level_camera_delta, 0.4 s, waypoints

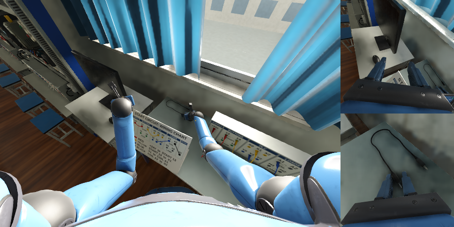R 125 829 630, -32 71 63, 89 0 45, 28. L -254 466 456, -32 57 75, 92 0 39, 60. Base. Camera 847, 0 79 61, 100 0 0

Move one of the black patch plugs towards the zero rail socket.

R500501500500500500472 L500500500 B500500500
